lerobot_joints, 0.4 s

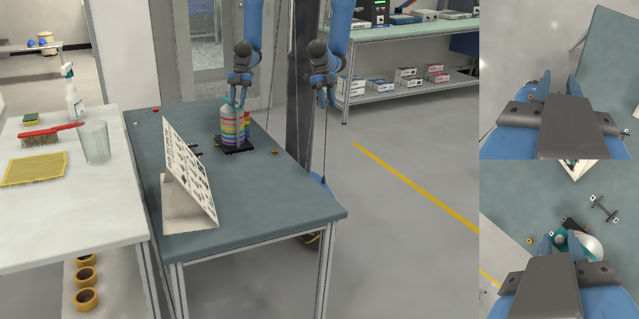R joints -14 4 111 -4 -92 9, 528 -120 233, 41 2 -91, 7 -100 0, 34. L joints -6 2 118 -21 -103 45, 486 255 254, 29 33 -90, 74 -67 -1, 34. Torso joints 807. Base. Camera 1976 510 822, -80 -35 -48, -39 92 -2
{"right_j1.pos": -14.2, "right_j2.pos": 4.5, "right_j3.pos": 111.3, "right_j4.pos": -4.4, "right_j5.pos": -91.8, "right_j6.pos": 9.2, "right_grip.pos": 36, "left_j1.pos": -5.6, "left_j2.pos": 1.9, "left_j3.pos": 117.8, "left_j4.pos": -21.4, "left_j5.pos": -102.8, "left_j6.pos": 45.5, "left_grip.pos": 36, "t1.pos": 806.8, "forward.pos": 0.0, "left.pos": 0.0, "turn_left.pos": 0.0}

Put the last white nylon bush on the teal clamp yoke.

{"right_j1.pos": -10.0, "right_j2.pos": 6.0, "right_j3.pos": 117.2, "right_j4.pos": -4.5, "right_j5.pos": -100.2, "right_j6.pos": 9.3, "right_grip.pos": 46, "left_j1.pos": -5.7, "left_j2.pos": 1.9, "left_j3.pos": 117.8, "left_j4.pos": -21.5, "left_j5.pos": -102.9, "left_j6.pos": 45.5, "left_grip.pos": 36, "t1.pos": 806.8, "forward.pos": 0.1, "left.pos": 0.1, "turn_left.pos": 0.0}
